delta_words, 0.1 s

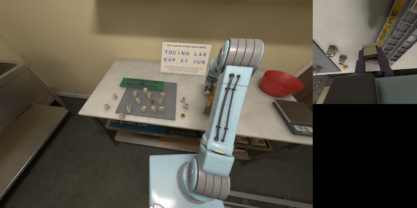R 352 549 574, -1 100 0, 100 1 -8, 25. Base. Camera 1450, 0 78 63, 100 0 0

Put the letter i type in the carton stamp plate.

R right 62 down 1 away 15 tipaway 1 cw 8 close 25 B500500500
